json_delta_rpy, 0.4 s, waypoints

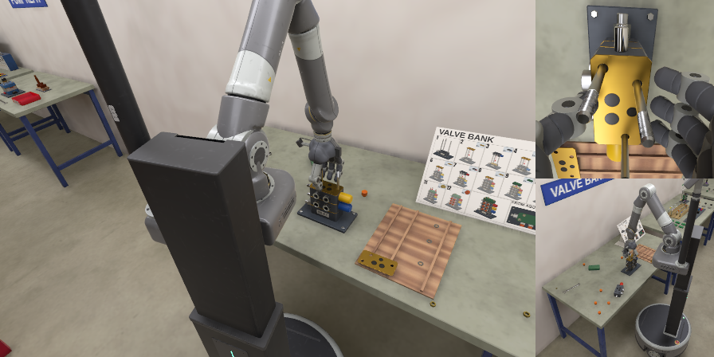R 435 -88 157, 1 -1 -100, 97 -23 1, 52, tips 0 -39 176, 30 36 178, 0 36 178, -30 37 178. Base. Camera -457 -360 860, 71 40 -59, 41 -90 -12

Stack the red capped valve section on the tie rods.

{"arm": {"position": {"x": -0.2, "y": 0.5, "z": 14.9}, "grip": 0.48, "thumb": {"thumb_x": 0.0, "thumb_y": -13.1, "thumb_z": 0.0}, "index": {"index_x": 0.0, "index_y": 12.9, "index_z": 0.0}, "middle": {"middle_x": 0.0, "middle_y": 13.0, "middle_z": 0.0}, "ring": {"ring_x": 0.0, "ring_y": 13.1, "ring_z": 0.0}}}
